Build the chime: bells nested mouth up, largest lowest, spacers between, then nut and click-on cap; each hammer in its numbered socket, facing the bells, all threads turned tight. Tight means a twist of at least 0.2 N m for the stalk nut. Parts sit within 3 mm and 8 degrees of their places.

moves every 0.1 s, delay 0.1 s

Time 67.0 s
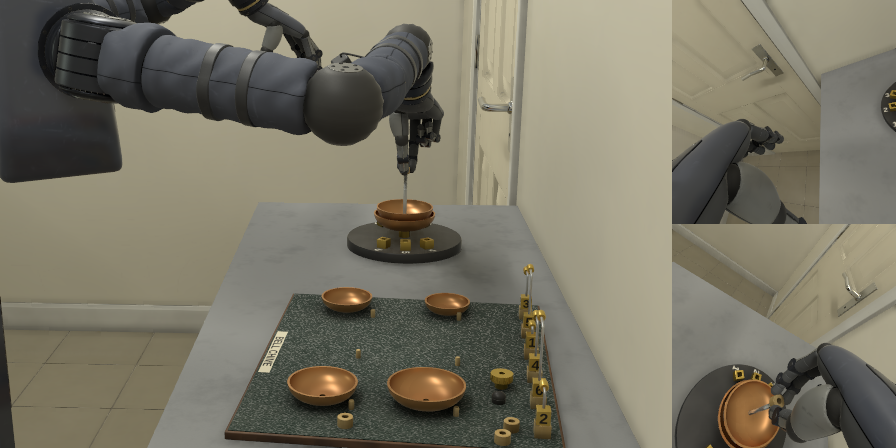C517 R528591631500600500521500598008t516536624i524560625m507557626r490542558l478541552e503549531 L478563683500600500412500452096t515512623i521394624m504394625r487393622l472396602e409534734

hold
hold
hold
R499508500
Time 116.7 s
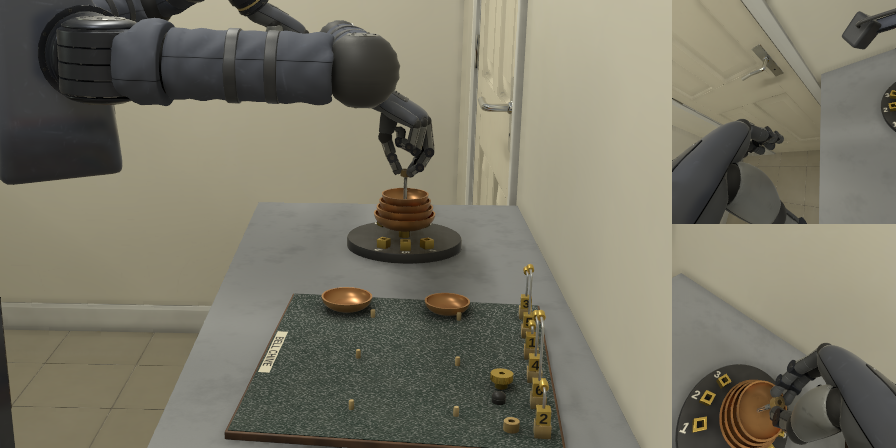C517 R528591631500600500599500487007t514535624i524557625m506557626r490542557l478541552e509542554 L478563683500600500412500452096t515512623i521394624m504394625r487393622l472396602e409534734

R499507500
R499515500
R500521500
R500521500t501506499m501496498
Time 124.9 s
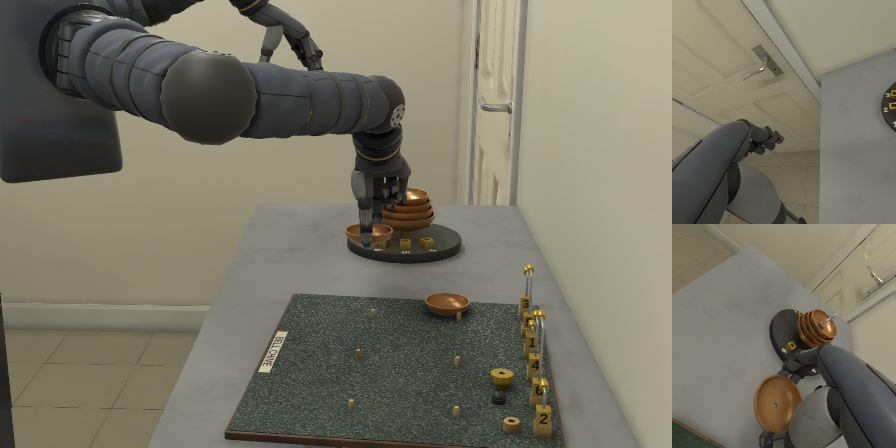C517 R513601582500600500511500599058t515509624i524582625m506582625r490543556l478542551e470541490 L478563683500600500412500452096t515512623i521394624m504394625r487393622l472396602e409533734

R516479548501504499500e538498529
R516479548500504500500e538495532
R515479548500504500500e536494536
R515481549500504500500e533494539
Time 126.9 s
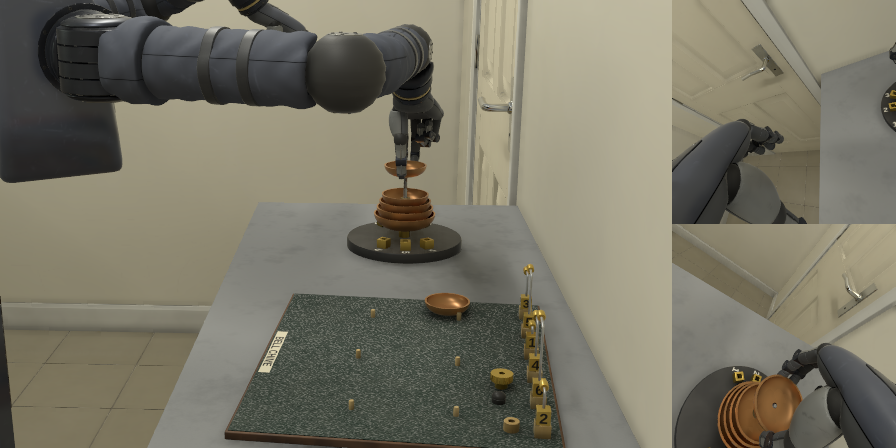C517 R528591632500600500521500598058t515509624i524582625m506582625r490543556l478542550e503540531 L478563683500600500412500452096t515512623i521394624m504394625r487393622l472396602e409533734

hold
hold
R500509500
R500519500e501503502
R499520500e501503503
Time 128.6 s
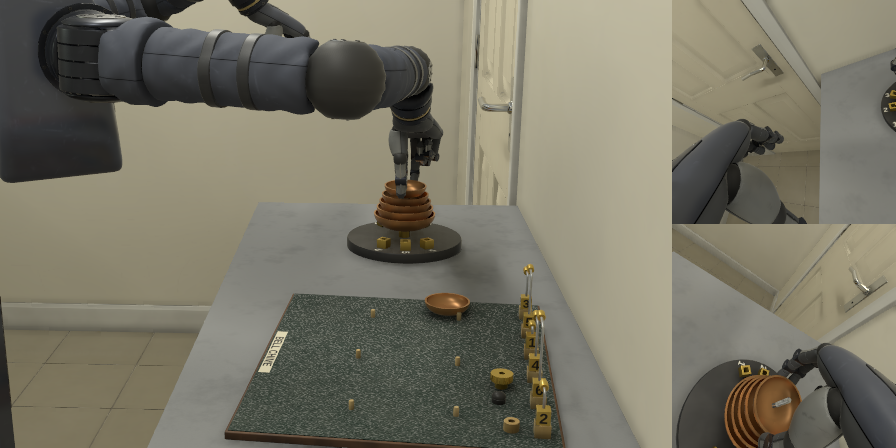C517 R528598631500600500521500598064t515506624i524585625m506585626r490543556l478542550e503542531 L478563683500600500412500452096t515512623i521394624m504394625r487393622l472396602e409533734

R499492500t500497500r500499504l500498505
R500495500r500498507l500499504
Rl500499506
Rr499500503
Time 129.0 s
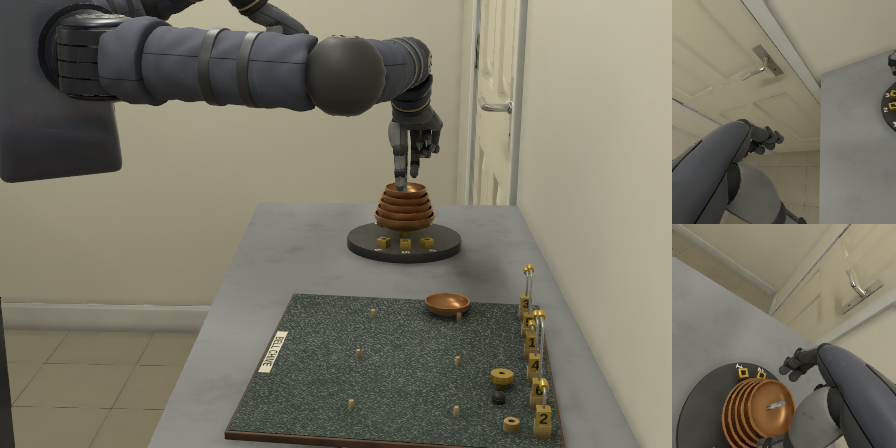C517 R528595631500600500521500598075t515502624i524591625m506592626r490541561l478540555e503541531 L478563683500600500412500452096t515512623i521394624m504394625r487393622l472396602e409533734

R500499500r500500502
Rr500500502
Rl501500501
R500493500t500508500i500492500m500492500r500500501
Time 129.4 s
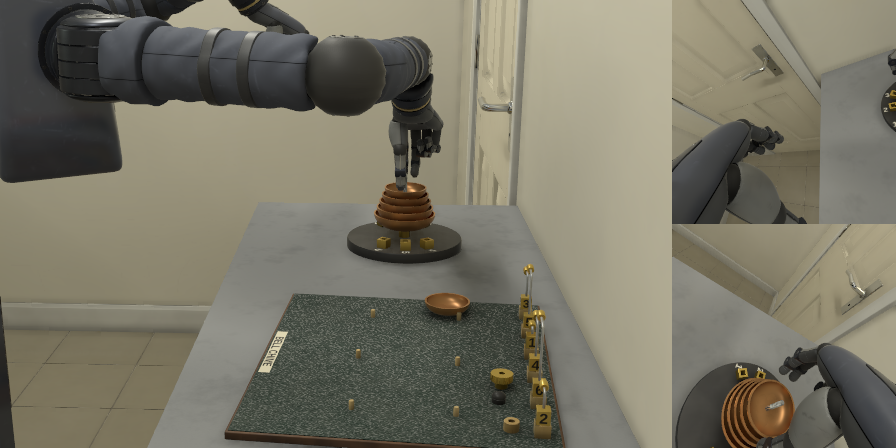C517 R528595631500600500521500598075t515502624i524591625m506592626r490540565l478539559e503541531 L478563683500600500412500452096t515512623i521394624m504394625r487393622l472396602e409533734

R500482499t500512500i500488500m500488500
R500476492500504500500t500511500i500489500m500488500
R501481479500512500500t500510500i500488500m500488500
R502488468500517500500t500510500i500488500m500487500
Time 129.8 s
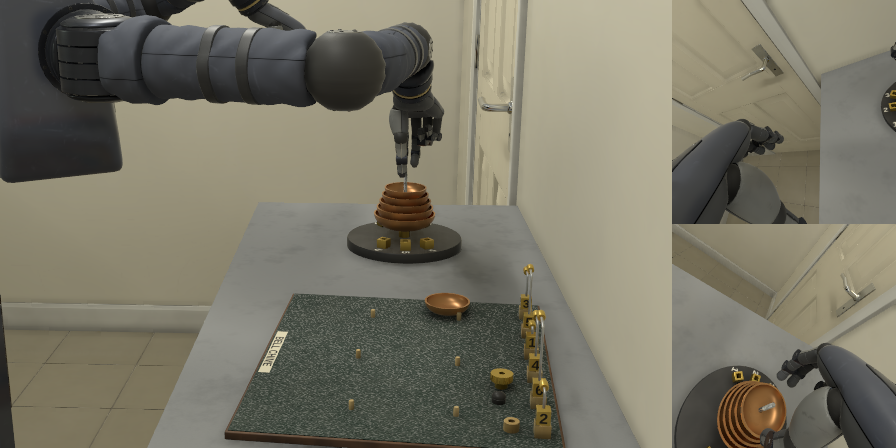C517 R528589630500600500523500597053t515512624i524580626m506581626r490540566l479539559e503539530 L478563683500600500412500452096t515512623i521394624m504394625r487393622l472396602e409533734

R503495463500519500500t500509500i500489500m500489500
R503499463500519500500t500509500
R503500464499520500500t500502499m500497499
R503500464499520500500t501506498i499495499m500496498r500500498l500501498
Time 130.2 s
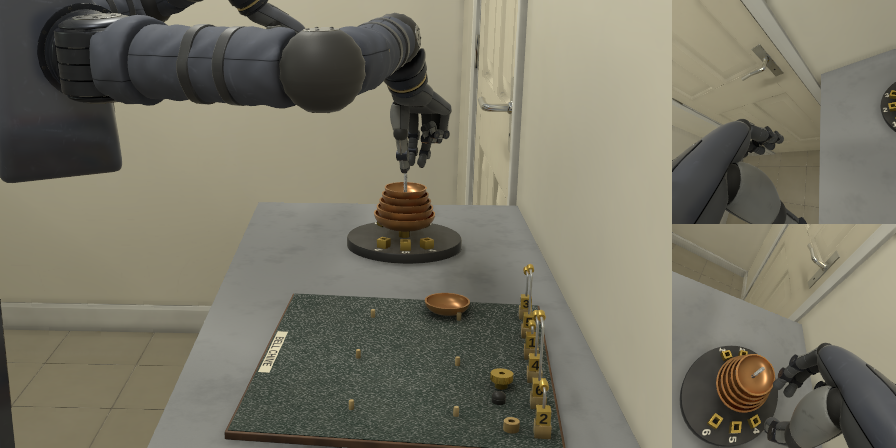C517 R529586616500600501548499588029t515524625i524567626m506567626r490540566l479539559e496538517 L478563682500600500412500453096t515512623i521394624m504394625r487393622l472396602e409533734

R503500464500519500500t500501500i500499500m500499500r500500501l500501500
R503500464500519500500t500504500i500498500m500499500r499500500
R503499463500520500500t500507499i500497499m500497499r500500497l500500498
R503499463500520500500t500500501i500502500m500502500r500500501l500499501
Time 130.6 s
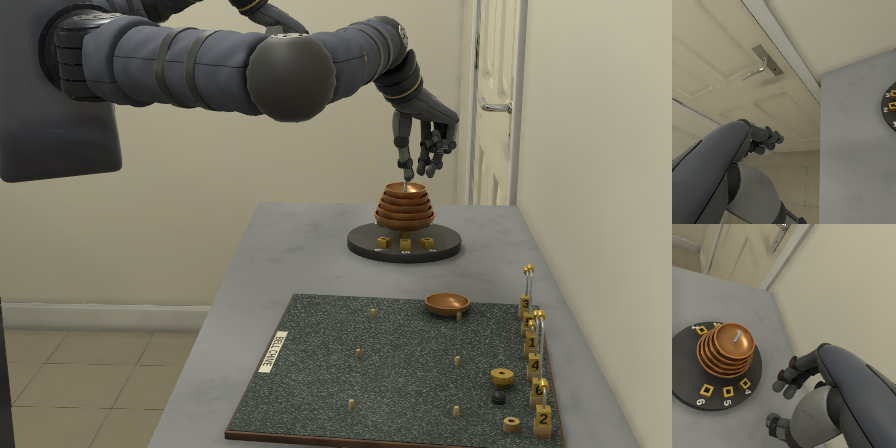C517 R531586600500600500571500570023t515527624i524564625m506565625r490540566l479540559e488538506 L478563683500600500412500452096t515512623i521394624m504394625r487393622l472396602e409533734

R503499464500519500500r500500501
R502500464499519501500m500503501r500500502
R502500464499520501500t500499500
R503500464500520500500
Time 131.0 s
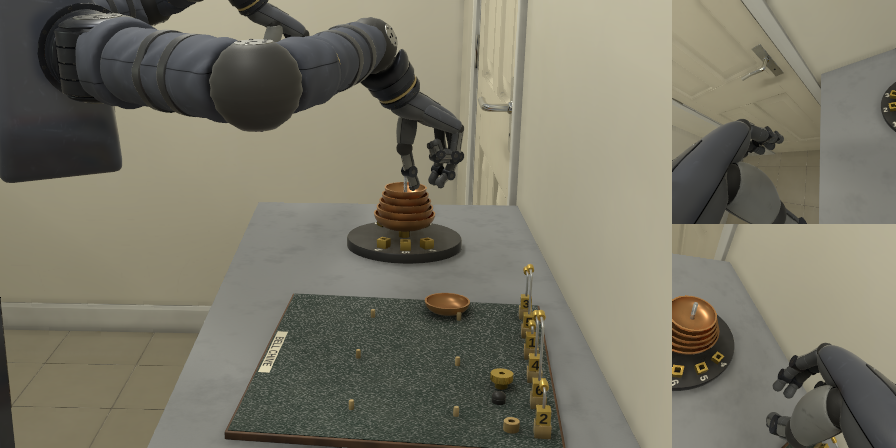C517 R532585585500600500589500547024t515528625i524566625m506566625r490540566l479539560e480539498 L478563683500600500412500452096t515512623i521394624m504394625r487393622l472396602e409533734

R504500464500519500500
R503500463499519500500
R502500464499519500500
R503501464500520500500
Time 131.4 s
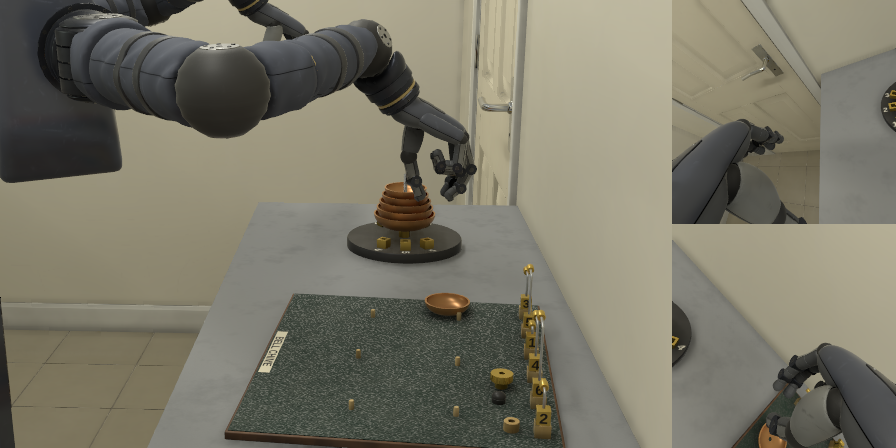C517 R534585569500600500598500519024t515527624i524566625m506567625r490540566l479539560e472539492 L478563683500600500412500452096t515512623i521394624m504394625r487393622l472396602e409533734

R503502464500520500500
R503503463500520500500
R503504463500519500500
R503506464499519500500e488504494
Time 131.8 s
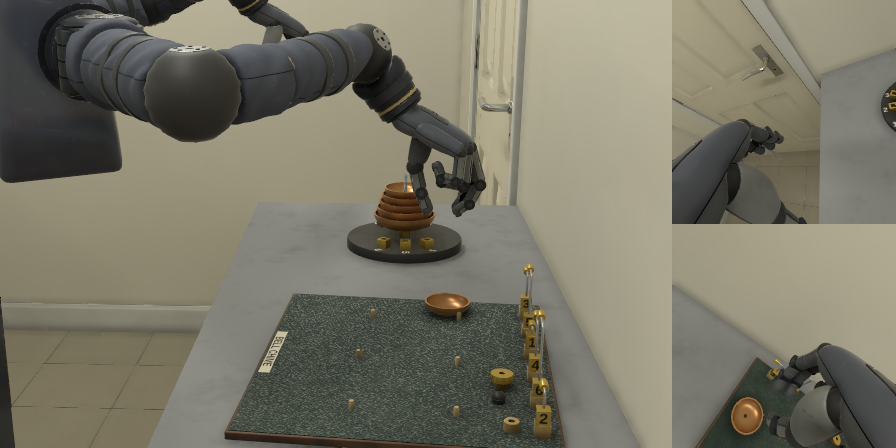C517 R535586553500600501599500490024t515527624i524566625m506567625r490540566l479539560e465539488 L478563683500600500412500452096t515512623i521394624m504394625r487393622l472396602e409533734

R503507464499519500500e490505495 Le501502500
R503508464500520500500
R503509463500520500500
R502511463500519501500
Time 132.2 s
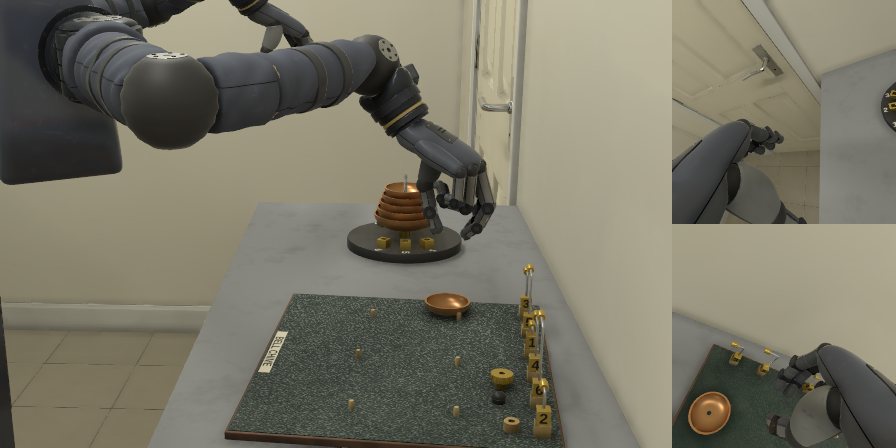C517 R537589538500600500592500462024t515527624i524566625m506567625r490540566l479539560e460541486 L478563683500600500412500452096t515512623i521394624m504394625r487393622l472396602e409534734

R503510464500519500500
R503510464499520500500
R503510464499520500500
R503510464500520500500
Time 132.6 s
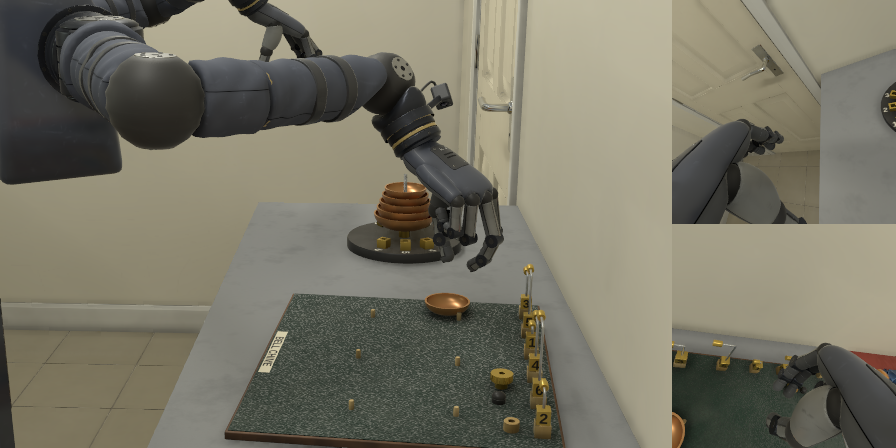C517 R538593522500600500578500437024t515527624i524566625m506567625r490540566l479539560e458541484 L478563683500600500412500453096t515512623i521394624m504394625r487393622l472396602e409534734

R503509464500520500500
R503510463500519500500
R503510463499519500500
R503510464499520500500e504504501 Le501500500
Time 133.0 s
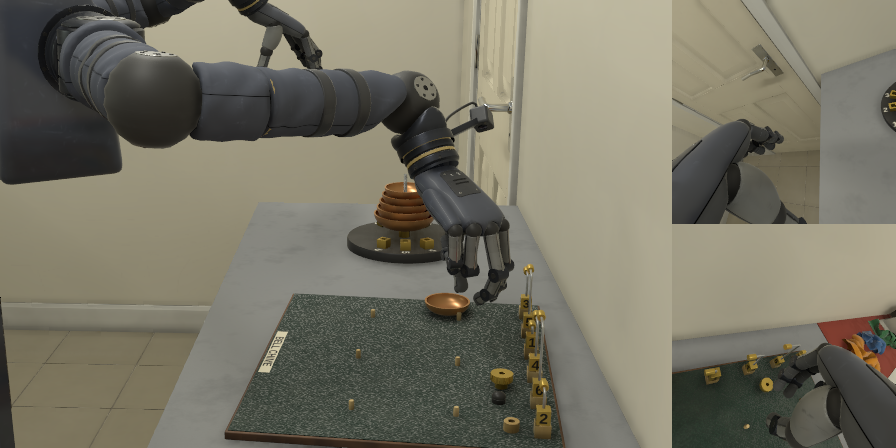C517 R540598507500600501556501417024t515527624i524566625m506567625r490540566l479539560e457540484 L478563683500600500412500452096t515512623i521394624m504394625r487393622l472396602e409534734

R503510464500520500500
R503509464500519500500
R502510464499519500500
R503510465499519500500
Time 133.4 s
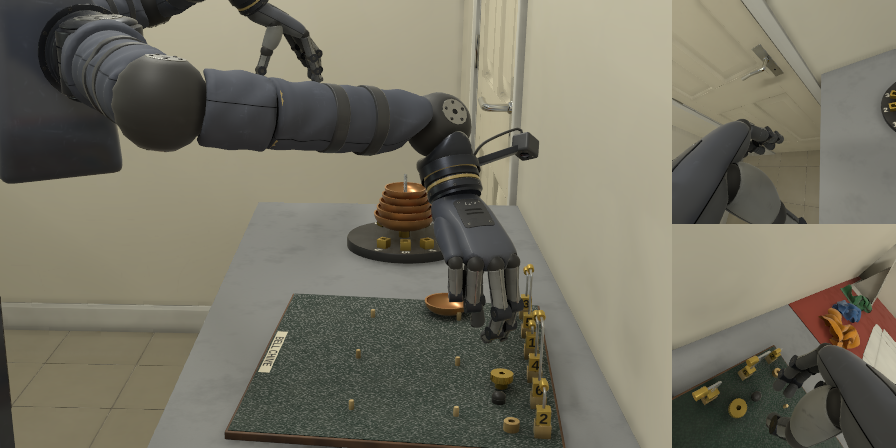C517 R542602491500600501530501405024t515527624i524566625m506567625r490540566l479539560e459541485 L478563683500600500412500452096t515512623i521394624m504394625r487393622l472396602e409534734

R503509465500519500500
R503508469500517500500
R502506476499513500500
R501504486499507499500
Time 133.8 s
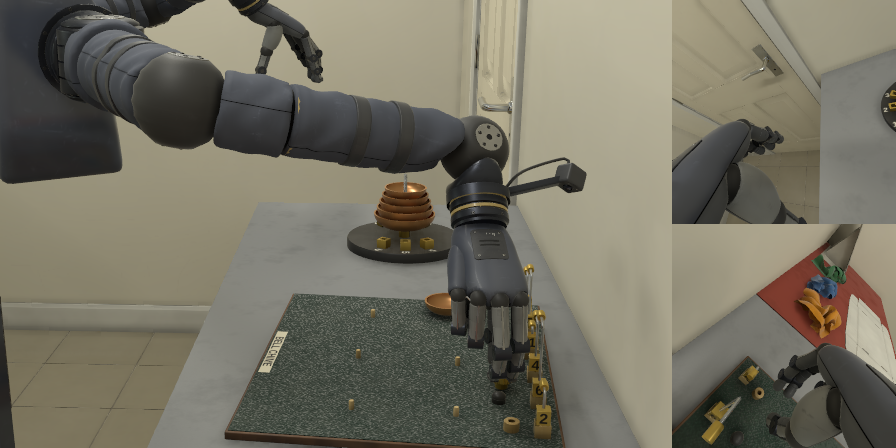C517 R543606476499600500503500400024t515527624i524566625m506567625r490540566l479539560e464541487 L478563683500600500412500452096t515512623i521394624m504394625r487393622l472396602e409534734

R500501494500503499500
R499499499500501500500
R500499501
hold
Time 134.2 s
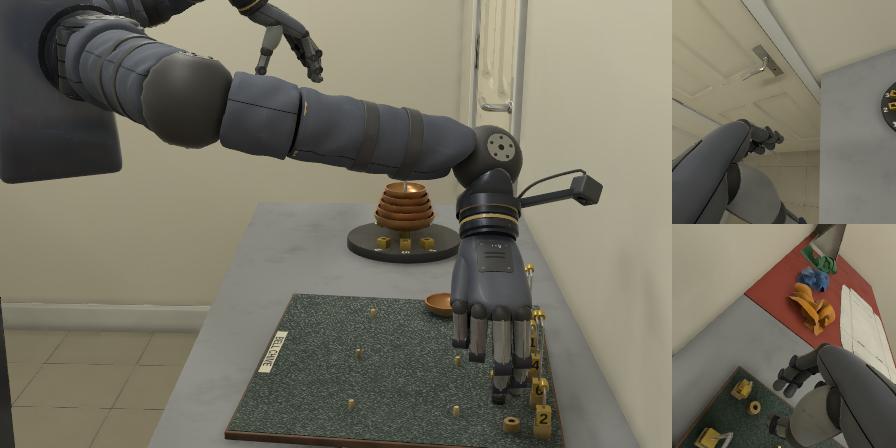C517 R543607472500600500496500400024t515527624i524566625m506567625r490540566l479539560e466541488 L478563683500600500412500452096t515512623i521394624m504394625r487393622l472396602e409534734

R502504501
R504511500
R505517500
R505521501
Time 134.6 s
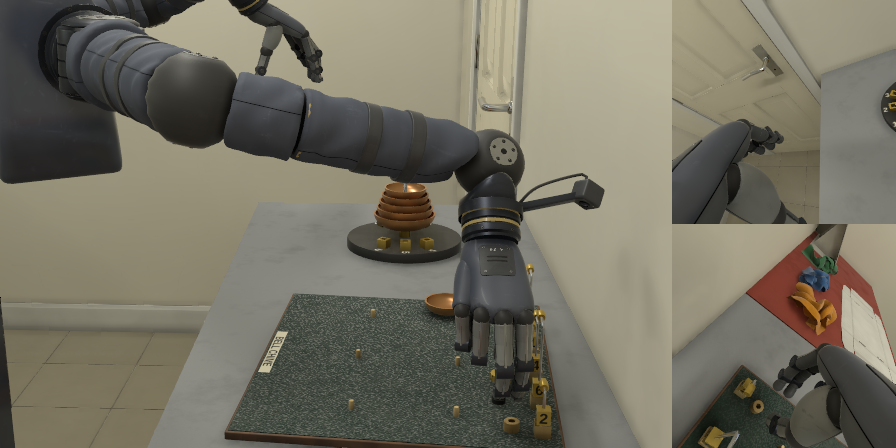C517 R544609473500600500496500400024t515527624i524566625m506567625r490540566l479539560e467541489 L478563683500600500412500452096t515512623i521394624m504394625r487393622l472396602e409534734

R504520501
R502516500
R500510500
R499504500
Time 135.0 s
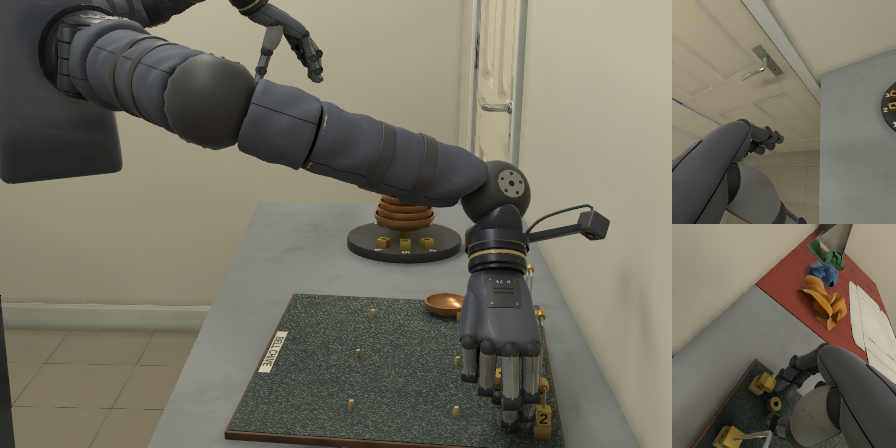C517 R546617473500600500496500400024t515527624i524566625m506567625r490540566l479539560e471542491 L478563683500600500412500452096t515512623i521394624m504394625r487393622l472396602e409534734

hold
hold
hold
Rt500505500i500495500m500495500
hold
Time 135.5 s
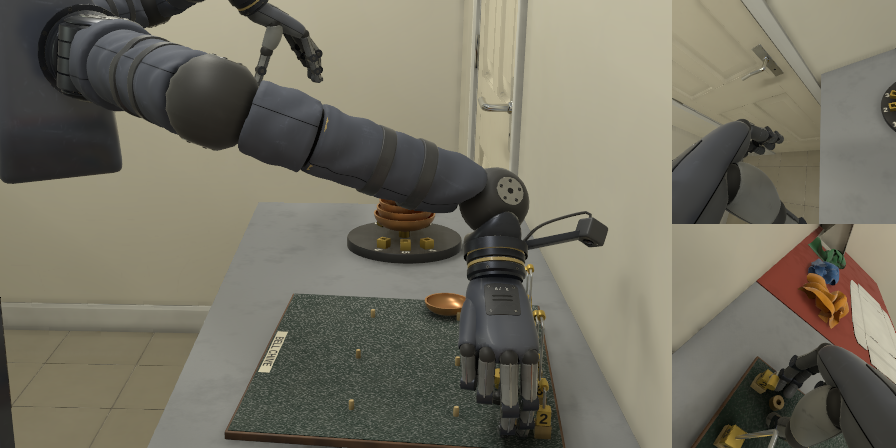C517 R546618473500600500496500400024t515527624i524566625m506567625r490540566l479539560e471542491 L478563683500600500412500452096t515512623i521394624m504394625r487393622l472396602e409534734

Rt500505500i500495500m500495500
Rt500505500i500495500m500495500
Rt500504500i500495500m500495500
Ri500494500m500495500
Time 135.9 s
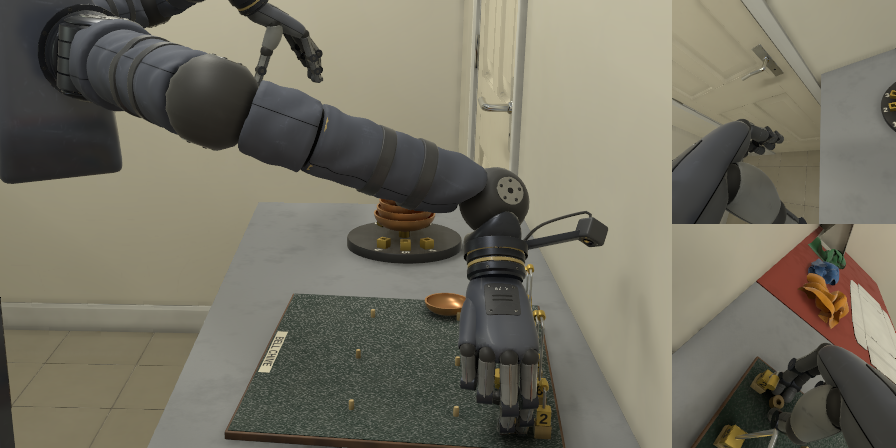C517 R546618473500600500496500400012t515533625i524560626m506560625r490540566l479539560e471542491 L478563683500600500412500452096t515512623i521394624m504394625r487393622l472396602e409534734

Rt500503499i499498499m500499499
Rt501508497i499497498m500498498r500500498l500501498
Rt501509497r500500497l501500497
Ri499496499m500497499r500500497l501500497
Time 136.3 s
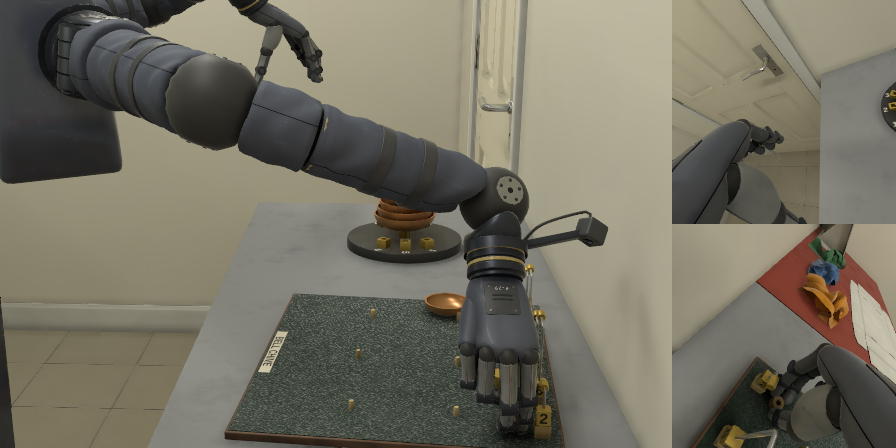C517 R546618473500600500496500400009t515534624i524558625m506558625r490540566l478539559e471542491 L478563683500600500412500452096t515512623i521394624m504394625r487393622l472396602e409534734

Rr500500497l501501497
Ri499495498r500500497l501500497
Rr500500497l500500498
R500494501500499500500r500500497l500500498
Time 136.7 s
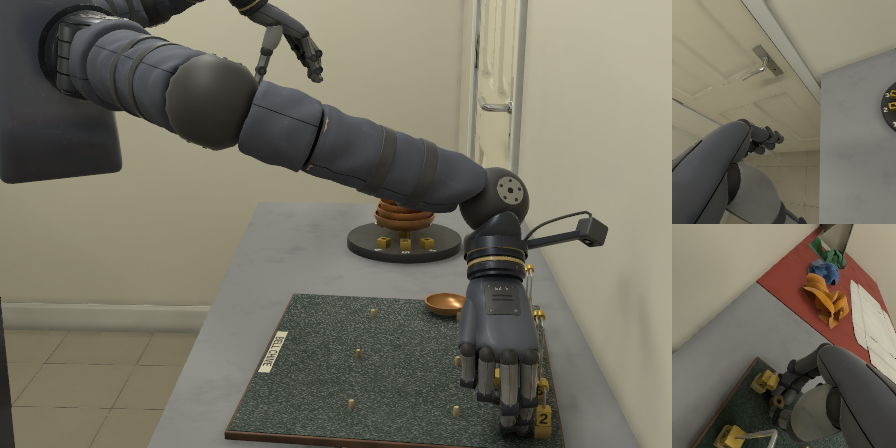C517 R546618473500600500496500400008t515536624i524559626m506558625r490540561l479540555e471542491 L478563683500600500412500452096t515512623i521394624m504394625r487393622l472396602e409534734

R500484504500498500500
R500479514500492500500
R499483530500484500500i499495499r500501499l500501499
R499488542500477500500
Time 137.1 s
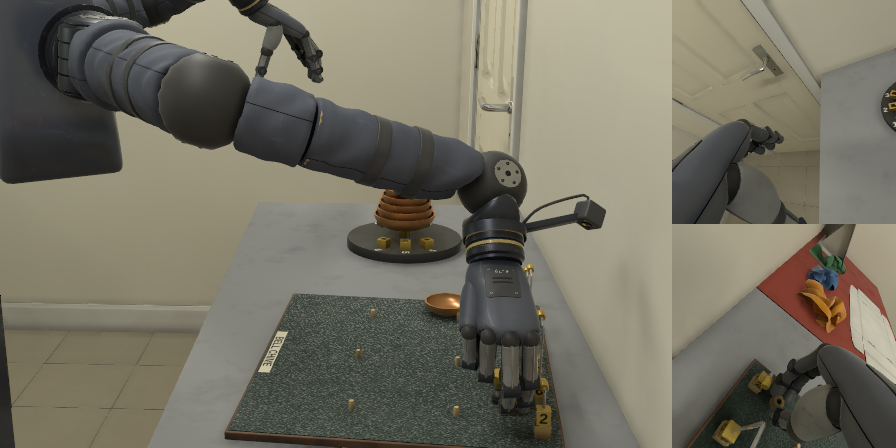C517 R546613475500600500501500400008t514536624i524558625m506558625r490540559l479540553e468541490 L478563683500600500412500452096t515512623i521394624m504394625r487393622l472396602e409534734

R500489546500475500500
R500490546500474500500t502507499r499501499l500501499
R499490547500474500500
R499490547501475500500
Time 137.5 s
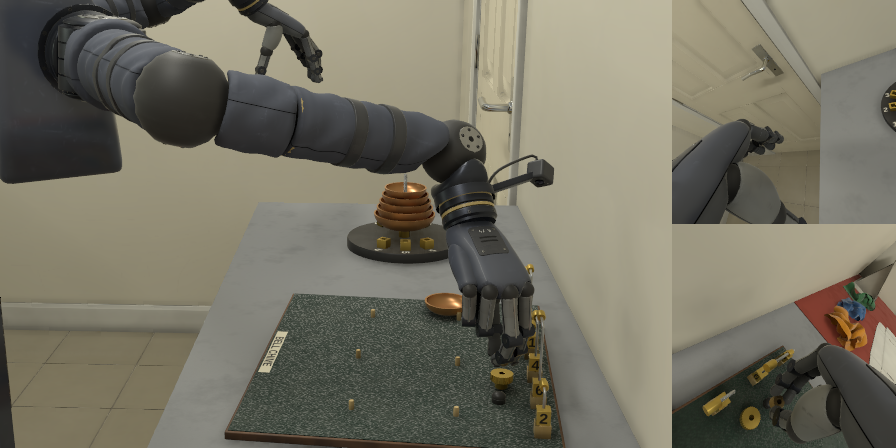C517 R545608494500600499536499407008t514535624i524558625m506558625r490541558l478541552e463541487 L478563683500600500412500452096t515512623i521394624m504394625r487393622l472396602e409534734

R499490546501475500500t502505498i499497499m500498499r500501500l500500501
R499490547500474500500r500500501
R498489550500475500500l501499501
R498489553501477500500t502505499i499496499r500500501l501499501
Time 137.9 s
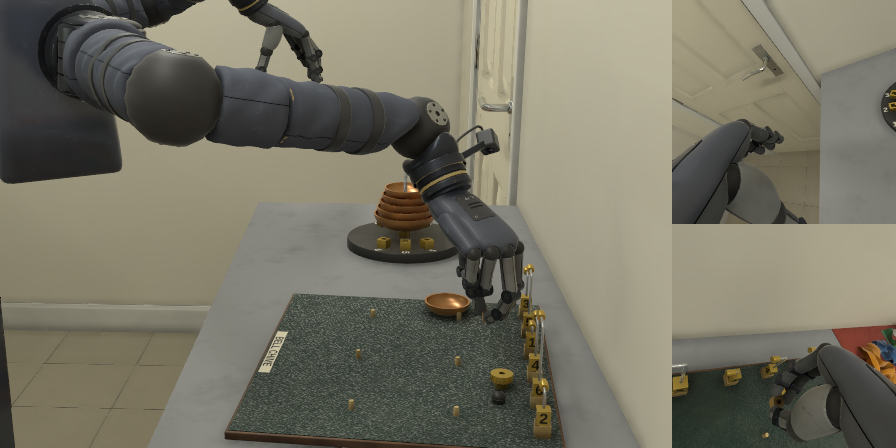C517 R545604514500600499568499427008t515535624i524559626m506558625r490542558l478541553e462540486 L478563683500600500412500452096t515512623i521394624m504394625r487393622l472396602e409534734

R496489554501479501500
R495489555500482501500
R495489554500486500500
R494490554500489500500
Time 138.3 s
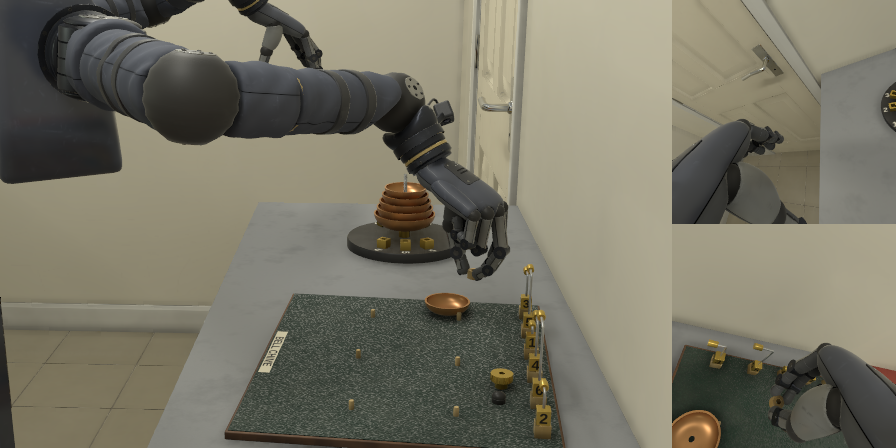C517 R543599537500600500587500451008t515535624i524559626m506558625r490542559l479540554e467540489 L478563683500600500412500452096t515512623i521394624m504394625r487393622l472396602e409534734

R493490554500492500500e528497519 Le499500500
R492490554501493500500e531494523 Le499500500
R492489555501494500500
R492490554500494500500
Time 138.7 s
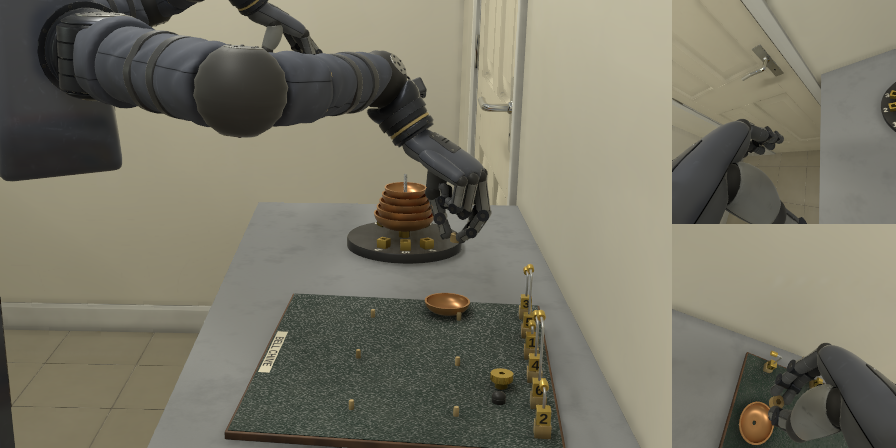C517 R540595560500600500593500463008t515535624i524559626m506558625r490542559l479540554e479539497 L478563683500600500412500453096t515512623i521394624m504394625r487393622l472396602e409534734

R492490554500494500500
R492490554500494500500t501506498e531493536
R492489555501494500500i499495498e529491538
R492489554501494500500t501507498
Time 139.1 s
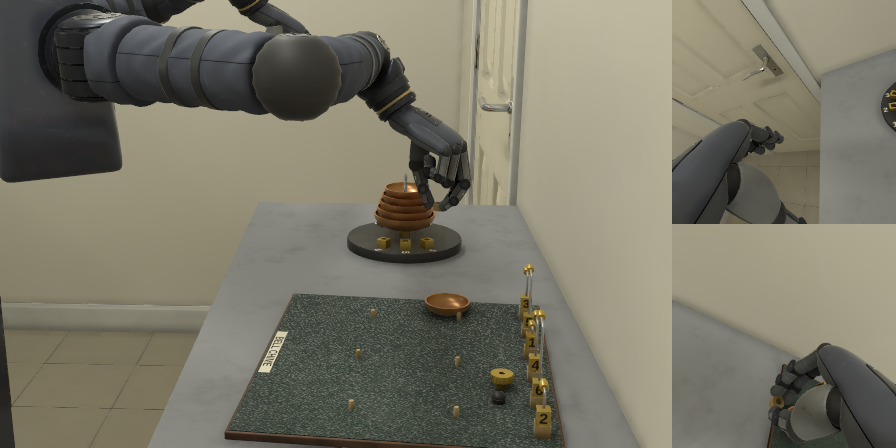C517 R536590583500600500596500472008t515535624i524559626m506558625r490542559l479540554e492537511 L478563683500600500412500452096t515512623i521394624m504394625r487393622l472396602e409534734

R492490554500494501500
R492490554500494500500t501506499i499497499
R492490554500494500500t502505499m500499500e519493548
R492494553500494500500e515492546
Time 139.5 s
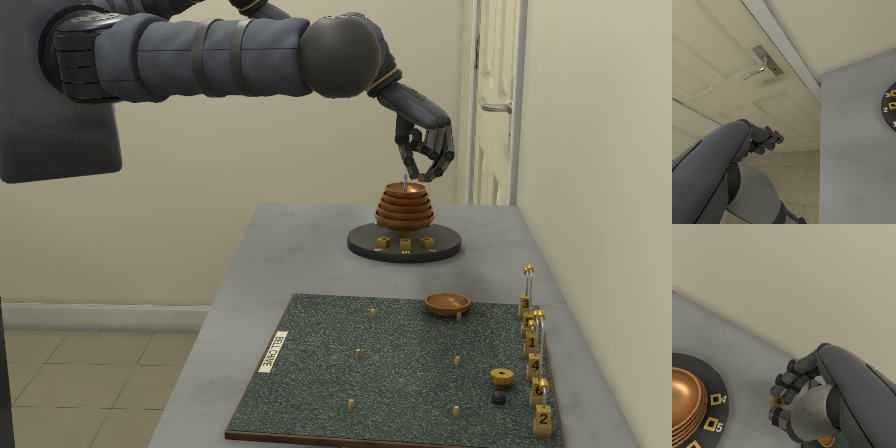C517 R532586606500600500598500480008t515535624i524558625m506558625r490542559l479540554e503535530 L478563683500600500412500452096t515512623i521394624m504394625r487393622l472396602e409534734

R493501550501495500500
R494508542
R497512529500499500500
R499511516
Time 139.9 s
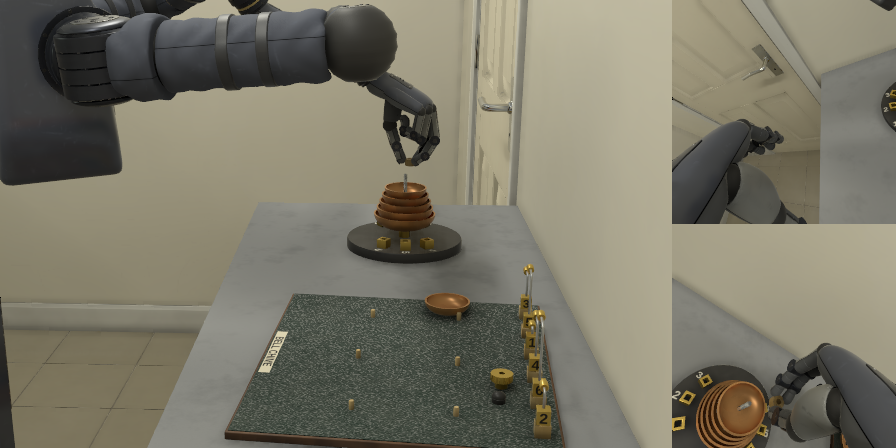C517 R529586627500600500599500487008t516535625i524558625m506558625r490542559l479540554e508534549 L478563683500600500412500452096t515512623i521394624m504394625r487393622l472396602e409534734

R499506506
hold
R500500499
hold
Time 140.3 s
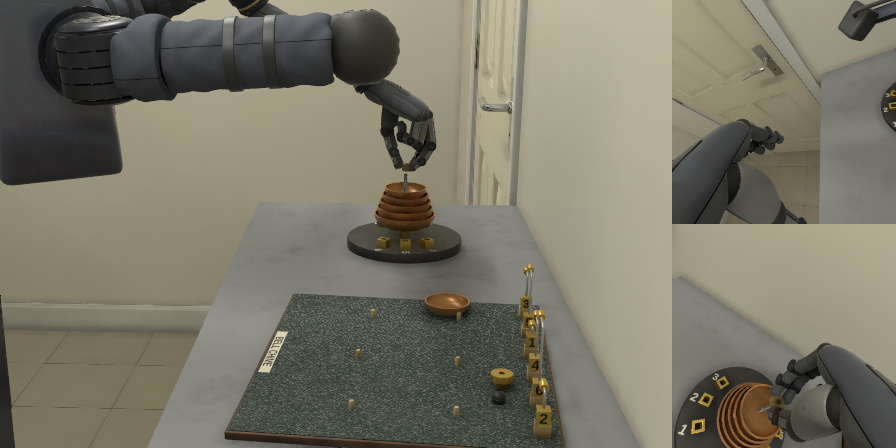C517 R528589631500600500599500487008t516535625i524558625m506558625r490542559l479540554e509535554 L478563683500600500412500453096t515512623i521394624m504394625r487393622l472396602e409534734

hold
R499502499
R498504498
R498505499
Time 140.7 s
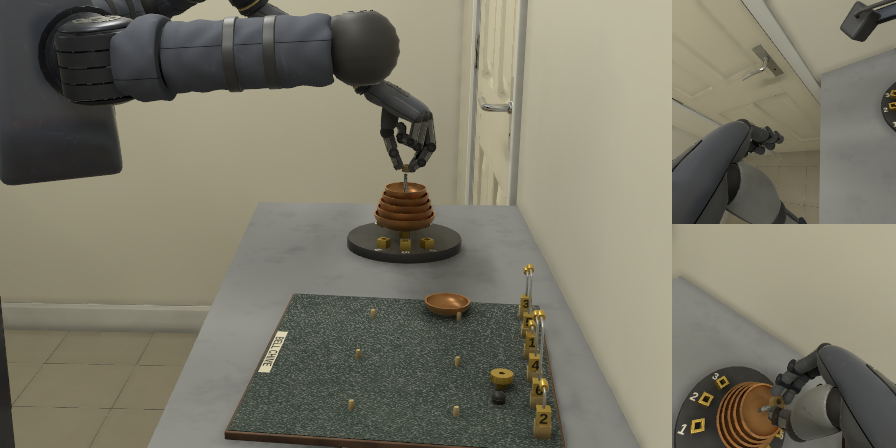C517 R528590631500600500599500487008t516535625i524558625m506558625r490542559l479540554e509535554 L478563683500600500412500452096t515512623i521394624m504394625r487393622l472396602e409534734

R499505500
R499504500t500505498r500500501
hold
hold
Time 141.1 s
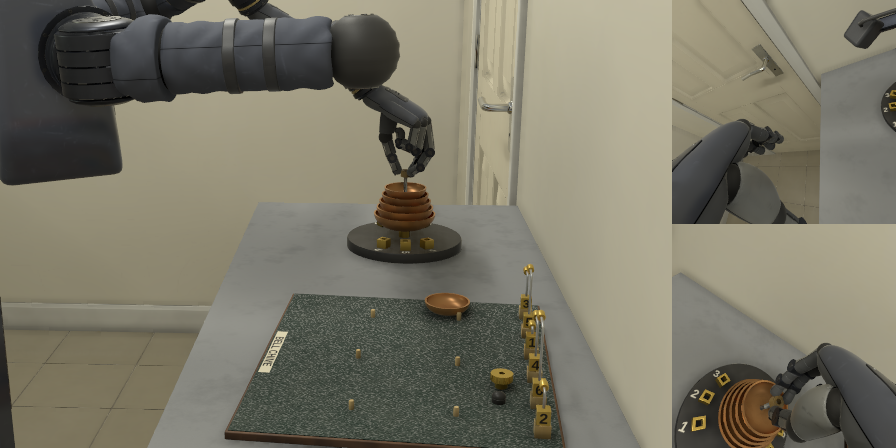C517 R528591631500600500599500487008t515535624i524558625m506558625r490542559l479540554e509537553 L478563683500600500412500452096t515512623i521394624m504394625r487393622l472396602e409534734

hold
R500509500
R500517500
R500519500
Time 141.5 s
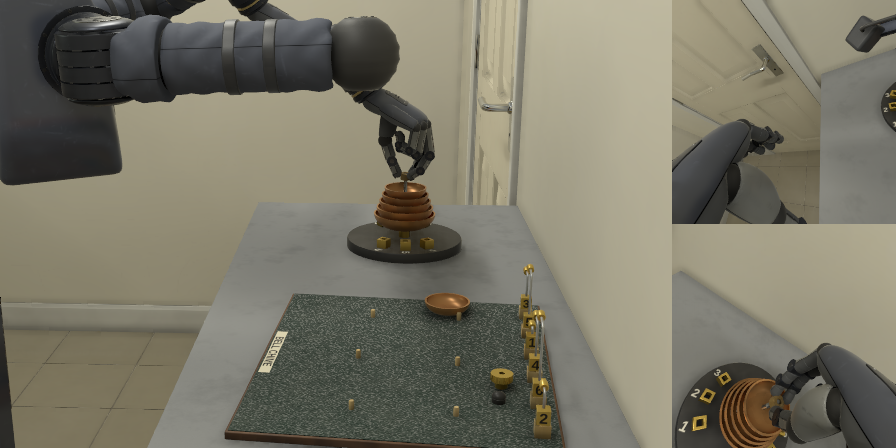C517 R528594631500600500599500487008t515535624i524558625m506558625r490542560l479540554e509537553 L478563683500600500412500452096t515512623i521394624m504394625r487393622l472396602e409534734

R500514499
R500507499e500500500
hold
R500500500
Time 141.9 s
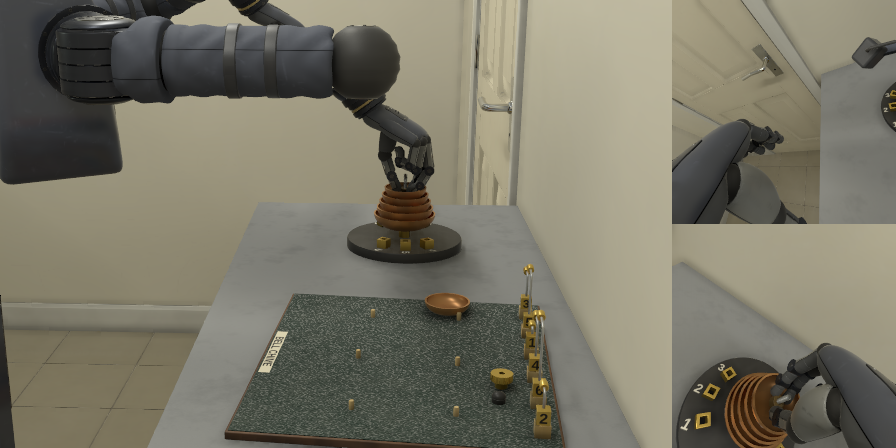C517 R528599631500600500599500487008t515535624i524558625m506558625r490542560l479540554e509540554 L478563683500600500412500452096t515512623i521394624m504394625r487393622l472396602e409534734

hold
Rt501504499i499497499
R500499500t500501500i500499500m500499500
R500498500t500499500i500501500m500501500
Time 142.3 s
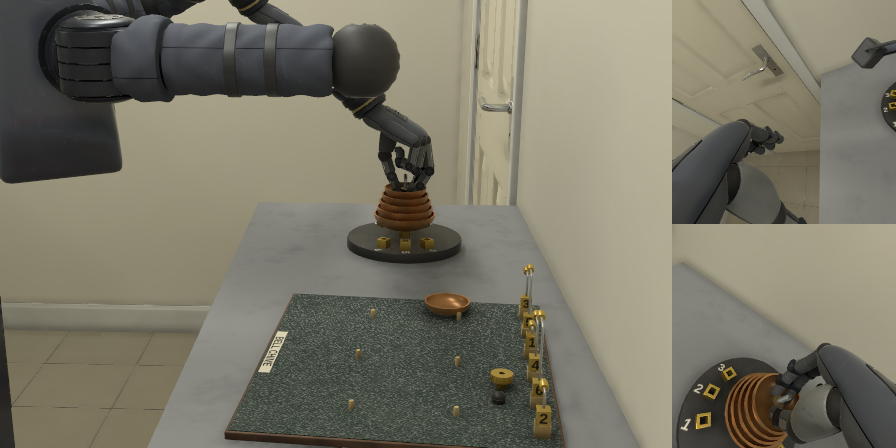C517 R528599631500600500599500487008t515535624i524558625m506558625r490542560l479540554e509540554 L478563683500600500412500452096t515512623i521394624m504394625r487393622l472396602e409534734

R500498500t500498500i500502500m500502500
R500496500t500497500i500504500m500504500
R500488500t500496500i500504500m500505500
R500480498t500488500i500512500m500512500r500500502l500500502
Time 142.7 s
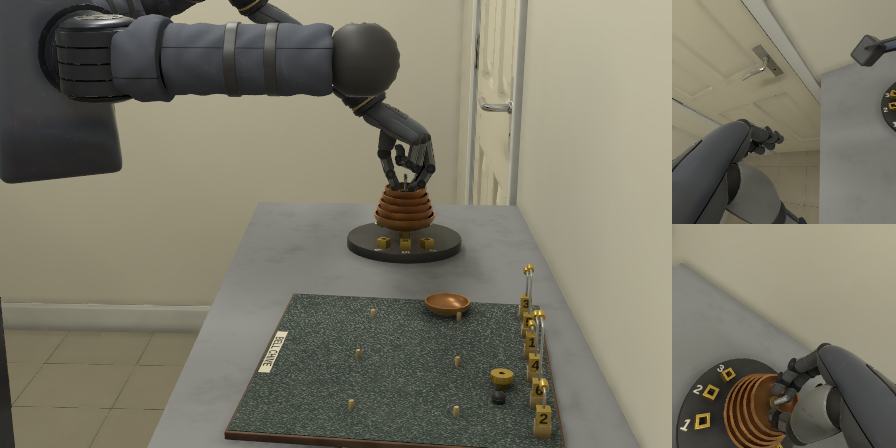C517 R528598631500600500599500487015t515532624i524562626m506561626r490542560l479540554e509539554 L478563683500600500412500452096t515512623i521394624m504394625r487393622l472396602e409534734

R504474491500499500500t500481500i500518500m500518500r500499504
R509475481500497500500t500478500i500521500m500520500r500499505
R516487469500495500500i500515500m500515500r500499503l500500502
R522503459500494500500r500500502e489499454
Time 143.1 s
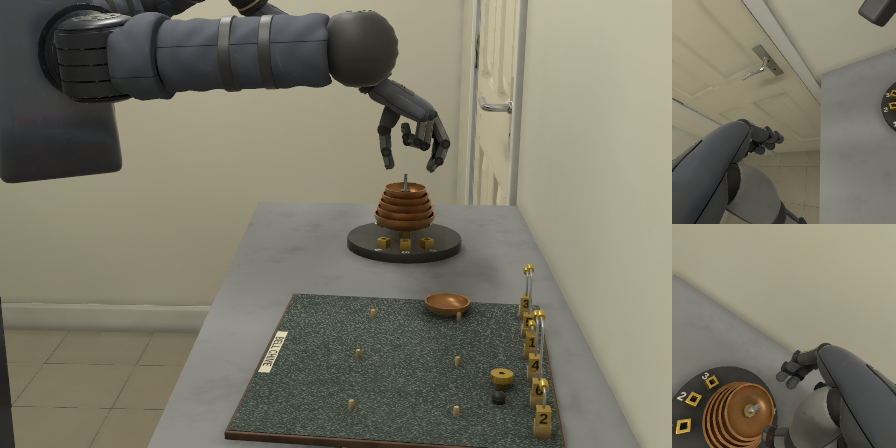C517 R530588626500600500600500490057t515511624i524583626m506582626r490540564l478540556e508535549 L478563683500600500412500452096t515512623i521394624m504394625r487393622l472396602e409534734

R525511455500493500500l500500502
R525512454500493500500r500500501
R522512453500493500500
R518512452500493500500l500499501
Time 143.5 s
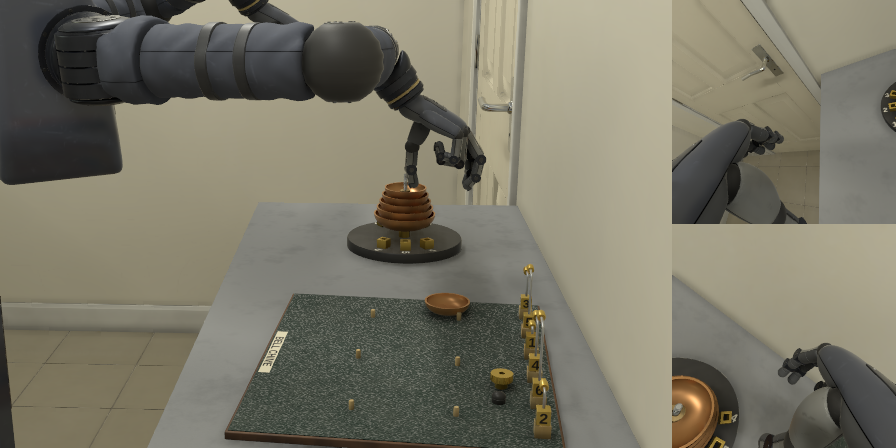C517 R541592607500600500600500500066t515506624i524587626m506587626r490540566l478540558e503537529 L478563683500600500412500453096t515512623i521394624m504394625r487393622l472396602e409534734

R513512451500492500500e474504458
R509513450500492500500e471502459
R503513450500492499500l501500501
R497514450500492500500
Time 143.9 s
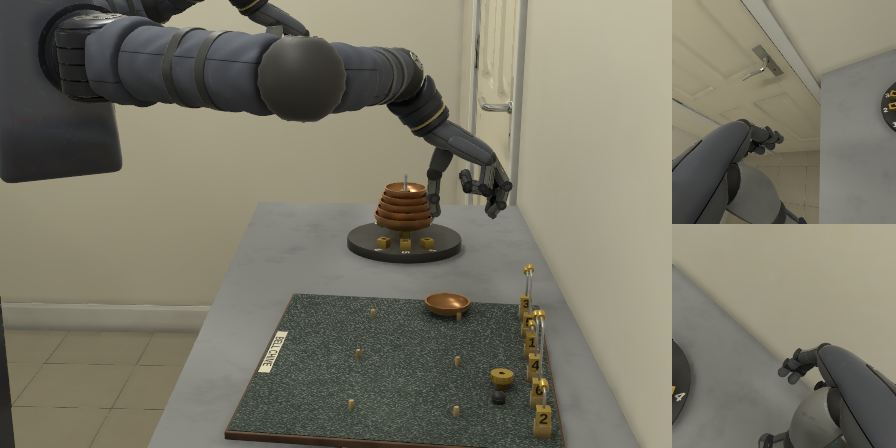C517 R547597586500600500599500512066t515506624i524587626m506587626r490540566l478539559e492539511 L478563683500600500412500453096t515512623i521394624m504394625r487393622l472396602e409534734

R491513450500493500500
R487512450500493500500
R486512452500492500500
R486512456500493500500
